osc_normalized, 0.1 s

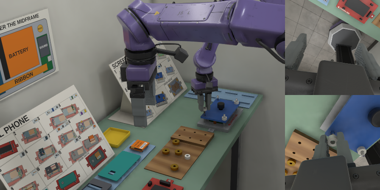R 426 -341 85, 0 0 -100, -90 -44 0, 19. L 518 277 394, 0 0 -100, 0 -100 0, 94. Base. Camera 328 1031 803, 22 -88 -43, -97 -21 -7

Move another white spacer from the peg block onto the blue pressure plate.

[0.000, 0.000, -0.010, 0.000, 0.000, 0.000, 1.00, 0.000, 0.000, 0.000, 0.000, 0.000, 0.000, -1.00, 0.000, 0.000, 0.000]
